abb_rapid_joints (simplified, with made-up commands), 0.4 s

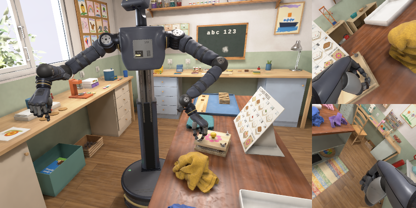R joints 27 57 -17 91 53 -67 11, 578 -445 294, 0 -1 -100, 100 0 0, 0, tips 21 44 80, 17 48 125, 6 43 74, -10 40 66, -22 39 60. L joints 52 47 -103 100 17 -76 137, 467 279 73, 10 -9 -99, -60 -80 1, 4, tips 15 -33 124, 16 -60 125, 6 -44 74, -10 -40 66, -21 -39 60. Torso joints 884. Base. Camera 1413 5 629, -94 4 -34, 6 100 -5
T_ROB_R: MoveAbsJ [26.9,56.6,-17.1,91.2,52.9,-66.6,11.1], v10, fine, tool0;
T_ROB_R: g_MoveTo 0.0;
T_ROB_R: Set_thumb [20.8,44.2,80.5];
T_ROB_R: Set_index [17.2,48.0,124.6];
T_ROB_R: Set_middle [6.2,43.4,74.4];
T_ROB_R: Set_ring [-10.2,40.2,66.3];
T_ROB_R: Set_little [-21.9,39.0,59.8];
T_ROB_L: MoveAbsJ [52.4,46.9,-102.7,100.1,16.6,-76.0,137.4], v10, fine, tool0;
T_ROB_L: g_MoveTo 4.3;
T_ROB_L: Set_thumb [15.3,-32.9,124.3];
T_ROB_L: Set_index [15.5,-60.5,125.5];
T_ROB_L: Set_middle [6.2,-43.9,74.1];
T_ROB_L: Set_ring [-9.8,-40.1,66.0];
T_ROB_L: Set_little [-21.0,-39.0,59.7];
Set_torso [883.8];
Set_base [0.0,0.0,0.0];

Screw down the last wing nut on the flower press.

T_ROB_R: MoveAbsJ [27.0,56.5,-17.1,91.1,52.9,-66.7,11.1], v10, fine, tool0;
T_ROB_R: Set_thumb [20.7,44.1,80.4];
T_ROB_R: Set_index [16.9,47.8,124.7];
T_ROB_R: Set_middle [6.1,43.8,74.0];
T_ROB_R: Set_ring [-10.4,39.6,67.0];
T_ROB_R: Set_little [-21.8,39.0,59.7];
T_ROB_L: MoveAbsJ [54.7,49.9,-106.5,101.4,12.3,-67.1,127.0], v40, fine, tool0;
T_ROB_L: g_MoveTo 0.0;
T_ROB_L: Set_thumb [15.5,-39.0,122.7];
T_ROB_L: Set_index [16.6,-53.4,123.7];
T_ROB_L: Set_middle [6.1,-43.9,72.7];
T_ROB_L: Set_ring [-9.8,-40.1,64.5];
T_ROB_L: Set_little [-21.0,-39.0,57.7];
Set_base [0.0,0.3,0.0];
